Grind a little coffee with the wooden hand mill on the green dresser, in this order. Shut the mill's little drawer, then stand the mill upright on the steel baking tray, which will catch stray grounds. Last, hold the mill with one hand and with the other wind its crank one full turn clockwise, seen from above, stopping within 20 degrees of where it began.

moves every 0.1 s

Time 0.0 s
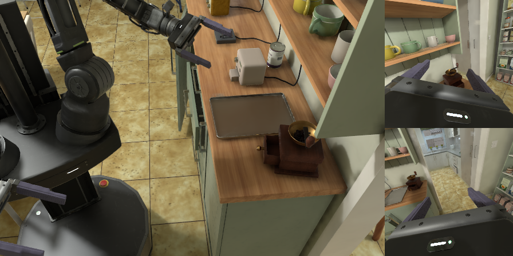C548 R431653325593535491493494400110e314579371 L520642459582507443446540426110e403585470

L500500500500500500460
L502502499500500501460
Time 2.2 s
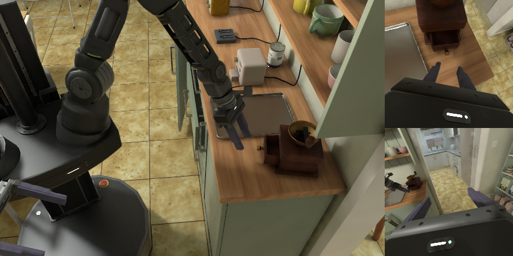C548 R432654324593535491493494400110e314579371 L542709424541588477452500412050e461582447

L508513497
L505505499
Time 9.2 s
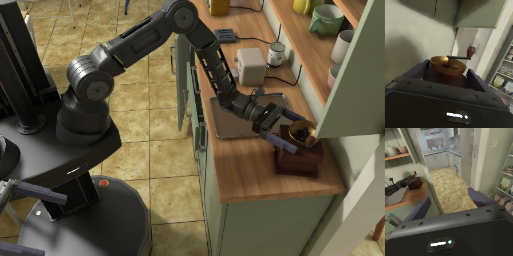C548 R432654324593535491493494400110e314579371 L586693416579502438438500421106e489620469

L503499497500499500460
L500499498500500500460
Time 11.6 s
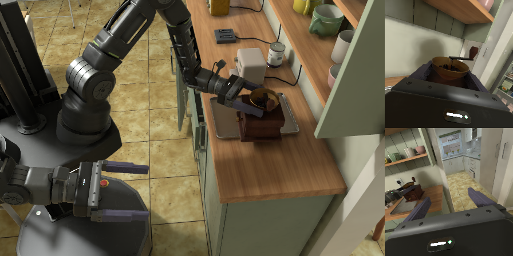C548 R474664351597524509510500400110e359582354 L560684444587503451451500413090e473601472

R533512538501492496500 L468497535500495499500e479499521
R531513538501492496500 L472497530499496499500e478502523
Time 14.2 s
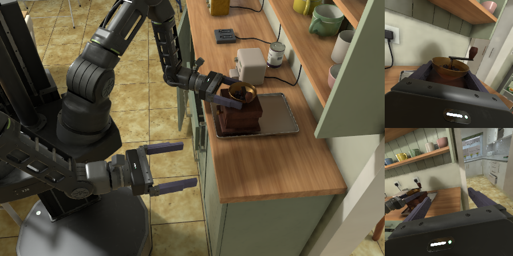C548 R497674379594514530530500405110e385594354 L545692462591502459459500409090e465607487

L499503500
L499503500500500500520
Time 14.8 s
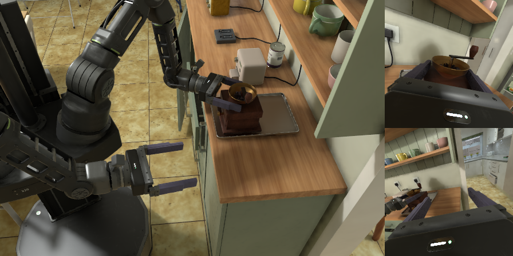C548 R497674379595514530530500405110e385595354 L545693462591502459459500409108e466609488

hold
hold
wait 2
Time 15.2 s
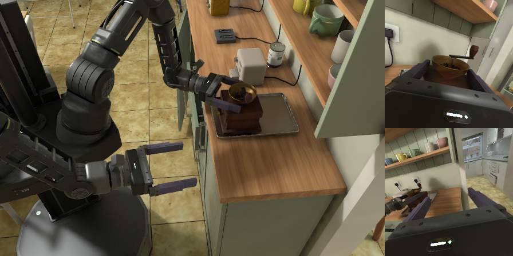C548 R497674379595514530530500405110e385594354 L545693462591502459459500409110e465609488

L499497500
L499494500
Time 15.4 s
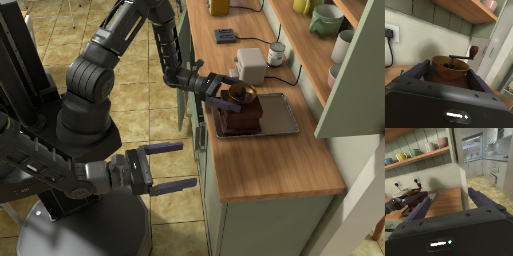C548 R497674379595514530530500405110e385594354 L545693462591502459459500409110e465609488

hold
hold
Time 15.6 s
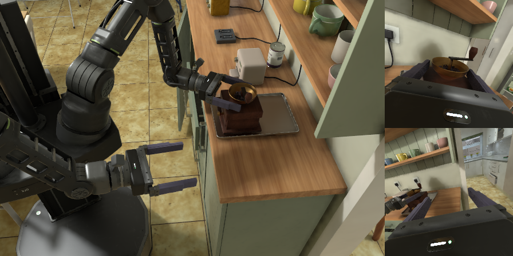C548 R497674378595514530530500405110e385594354 L545692462591502459459500409110e465608487

hold
R501500504 L499498500501500501500
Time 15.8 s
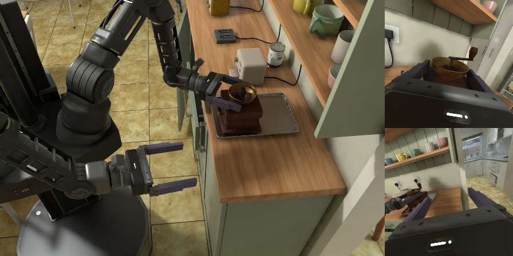C548 R497674379595514530530500405110e385594354 L545692462591502459459500409110e465608487

R503502509500499500500 L497497500502500503500
R507504517500498499500 L495497502503500506500
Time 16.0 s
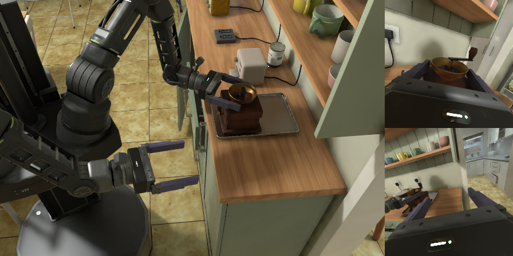C548 R499674381594514531531500405110e386595354 L545692462591506459459500409110e465606486

R511506525501498498500e517509512 L493496502504500509500
R515509534501497498500 L492493502505502511500e497471470
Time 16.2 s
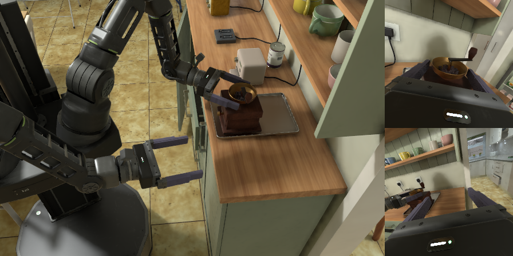C548 R502676388594512533533500406110e390597357 L543691462590514459459500409110e464601482

R518510540501496498500 L491490502506504512500e497469463
R519511542501496498500 L491488502506504512500e493471463
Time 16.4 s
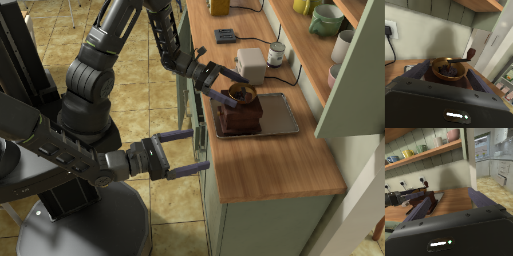C548 R506679397593510536536500407110e395601360 L541689463587524457456500410110e463594474

R519511543501496498500 L491488502506505512500e490475466
R519510544501496498500 L493486501507506511500e489479469
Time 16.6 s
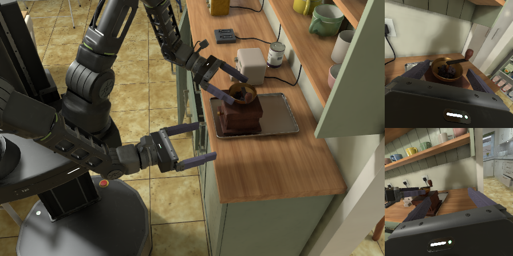C548 R511681407592509539539500408110e400605364 L540686463583534455452500412110e461588466

R518510544501496498500 L496484500507507511460e489482472
R517510544501496498500 L498482498506509510460
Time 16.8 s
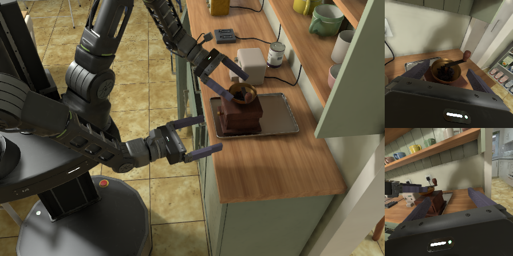C548 R515684417591507542542501409110e405610368 L539682463577543453447500415110e458584459

R516510545500496498500 L500481497506510509460
R516509546500497498500 L501481493506511508500
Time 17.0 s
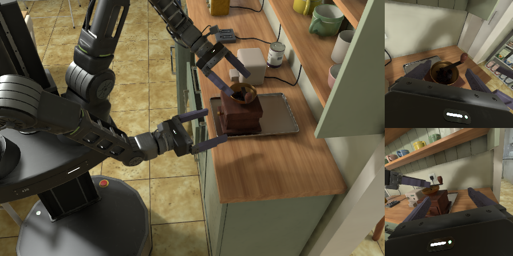C548 R519686427589505544545500410110e409615373 L539678463570550449441501419097e456581455

R515508546501498498500 L502481487506511508460
R513507546501498498500 L503484480506511507462
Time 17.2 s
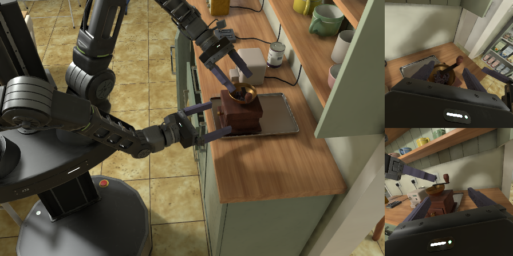C548 R522688437589504546546500411110e412620378 L540675459562557446434500425079e454580452

R511506544501497499500 L503486474505511506500
R509505538 L503488474504509504500
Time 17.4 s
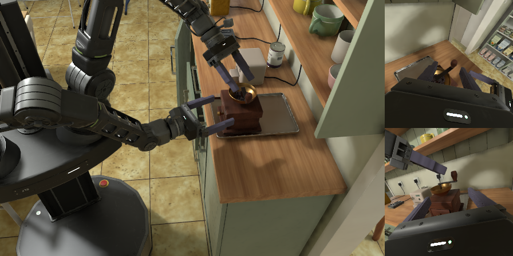C548 R525689447588503548548500412110e414625384 L541672453555561444428500430061e452578449

R507504530500499499500 L502491477503507503500
R504502521500499499500 L501494484502505502500
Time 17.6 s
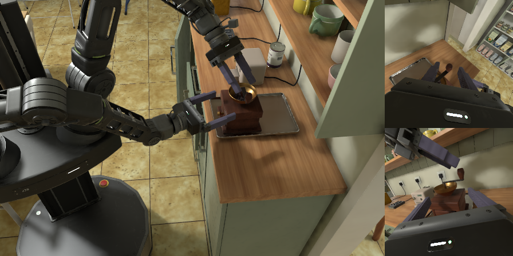C548 R526691453587502549549500413110e415628388 L542670449551564442425500434055e451578447

R502500513 L501496490501503501500
R501500505 L500498495500502500500
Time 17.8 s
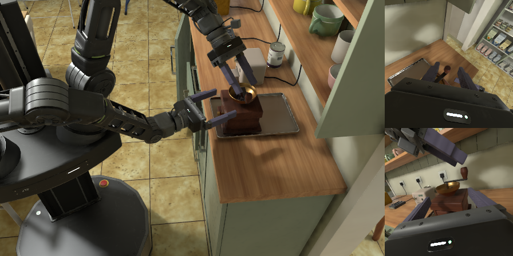C548 R527691455587502549549500413110e416630390 L542670447550564442424500435055e451577447

L499499498500501500500
R499499500
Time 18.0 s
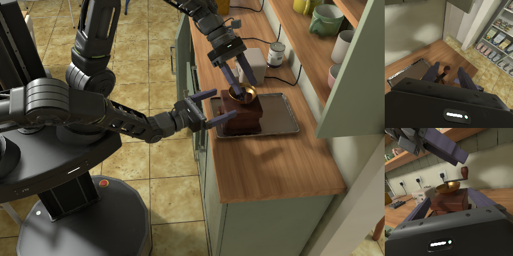C548 R527691455587502549549500413110e416630390 L542670447549564442424500435055e451578447

hold
hold
hold
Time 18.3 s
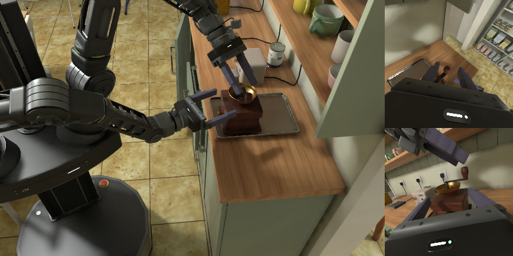C548 R527691455587502549549500413110e416630390 L542670447549564442424500435055e451578447

Le498501505
hold
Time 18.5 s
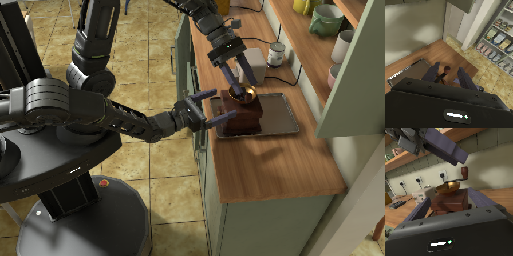C548 R527691455587502549549500413110e416630390 L542670447550564442424500435055e450578448

hold
Le498500505
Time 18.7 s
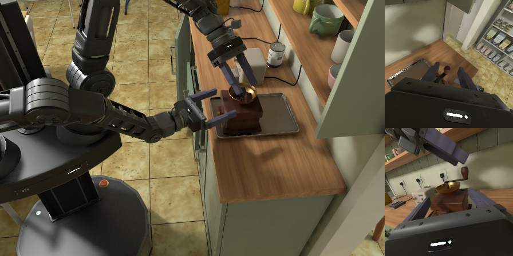C548 R527691455587502549549500413110e416630390 L542670447550564442424500435055e450578448

hold
R500499500
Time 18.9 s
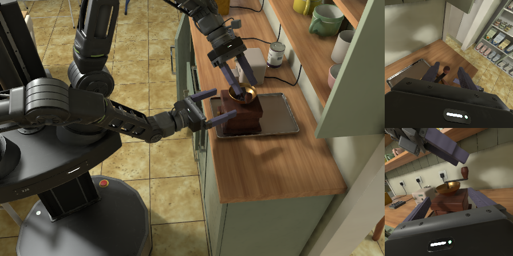C548 R527691455587502549549500413110e416630390 L542670447549564442424500435055e449578449

R504500502 L499500500
R509501505e502510509 L500502498
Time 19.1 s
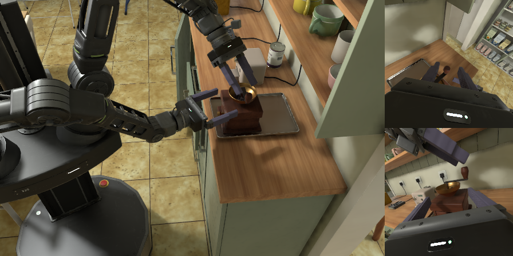C548 R528691455587502549549500413110e416631390 L542670447549564442424500435055e449578449

R515501509e503516512 L501504498
R521502511e503522513 L502506497
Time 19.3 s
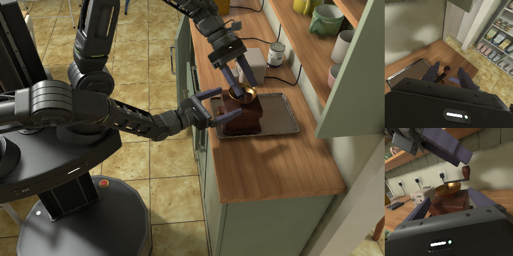C548 R533691458587502549549500413110e416634393 L543671446550564442424500435055e450578449

R523502513e503527515 L502508495
R522501512e502528516 L503509494
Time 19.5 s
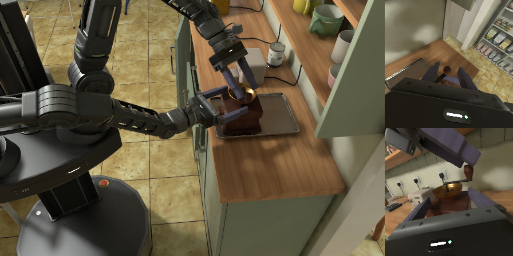C548 R538692461587502549549500413110e417640396 L544674445549564442424500435055e451578450

R518500510 L504510493
R514499508 L505511492
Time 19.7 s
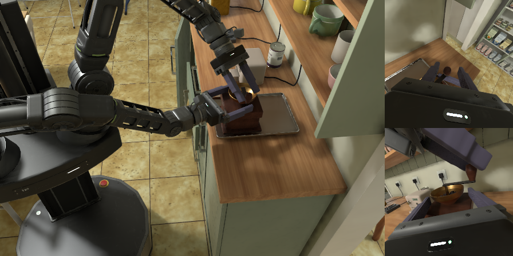C548 R542692463587502549549500413110e417645399 L545676444549564442424500435055e453579451

R510500505 L504510493
R505500503500500500460 L504508494
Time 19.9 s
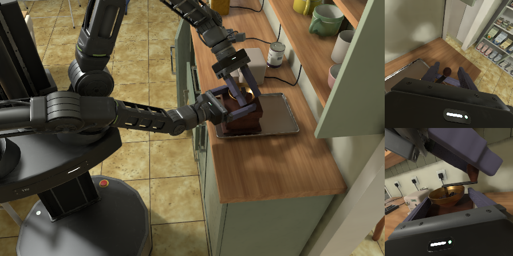C548 R544693464587502549549500413110e417650401 L546679442549564442424500435055e455580451

R501500501500500500460 L503506495
R499500500500500499460 L502504496500500500464
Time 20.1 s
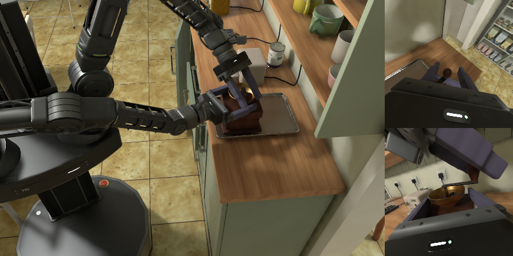C548 R545693465587502549549500413110e417651401 L547680441549564442424500435055e456580452

L501502497
R498500499500500500500
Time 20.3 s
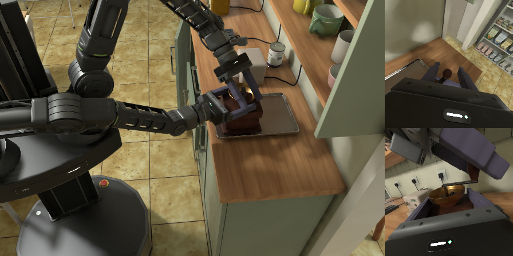C548 R545693465587502549549500413099e417651401 L547680441549564441424500435055e456580452

R499499499500500500460
R499499500500500500460
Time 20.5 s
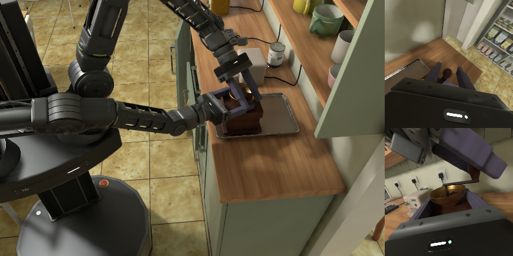C548 R545693465587502549549500413089e417651401 L547680441549564441424500435043e456580452

R499498499500500500490
R499499499500500500490
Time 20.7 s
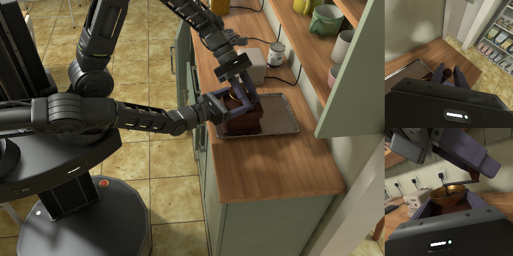C548 R545693465587502549549500413089e417651401 L548680441550564442424500435025e456580452

R499500499500500500490
R499501500 L496500498
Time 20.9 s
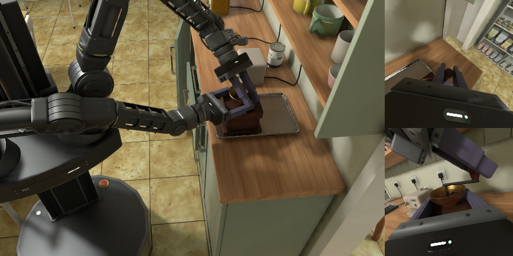C548 R545693465587502549549500413089e417651401 L548680441549564442424500435023e457581452

R499502500 L492500498
L485500500500500500495
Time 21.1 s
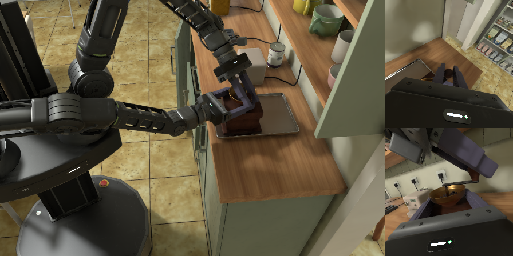C548 R545693464587501548548500413089e417652401 L546680441550564442424500436024e456580452

R499503500 L477499503
L470499507
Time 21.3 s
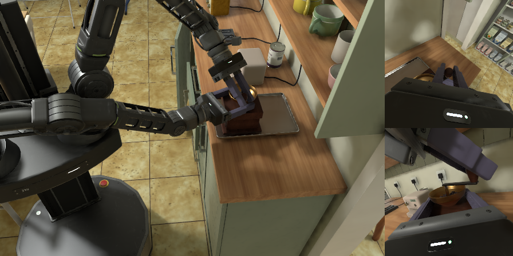C548 R545693464588501548548500412089e417652401 L542680442550564441423501436024e454579451

L466499514e483495499
L466498521e486497502
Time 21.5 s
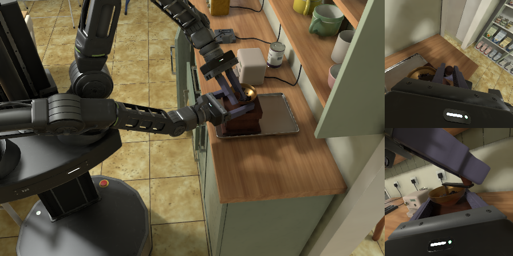C548 R545693465588501548548500412088e417652401 L535680445550564441424501436024e451578451

L470498527
R500500498501500500490 L475498532
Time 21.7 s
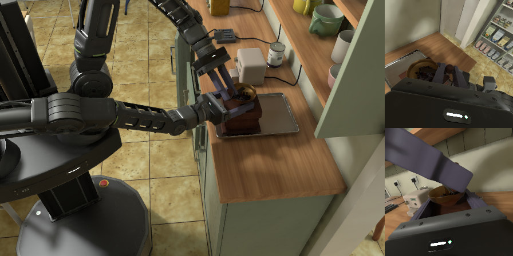C548 R544694465587503549549499413087e417652402 L530680450549564441423500436024e449578451

R500500498501500500490 L481498537
R499499497501499499490 L489497539
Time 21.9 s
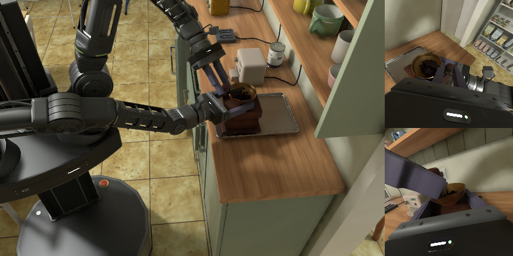C548 R545694466587503549549499413087e417652402 L526680457548564440423499437024e450579452

R499499496 L496497541
L505496540501498499505
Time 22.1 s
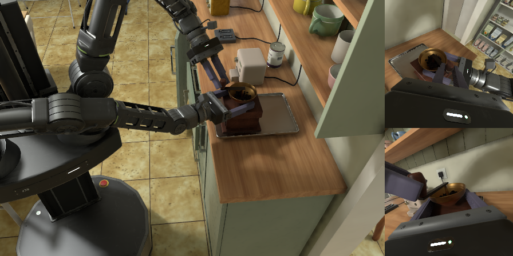C548 R545694466587503549549500413087e417652402 L525680465547564439422498438024e453580454

L513497538
L520497533e523513508
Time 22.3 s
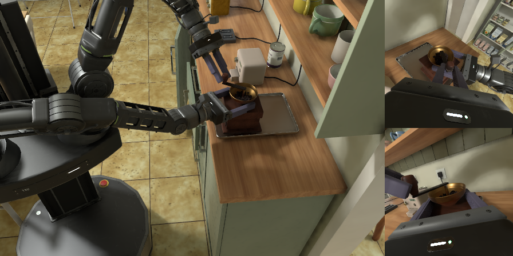C548 R546694465587504548548500412087e417653402 L528680472547564439422498438024e458583457

L526497526e523514506
R495500498501499498500 L531497518e521514505
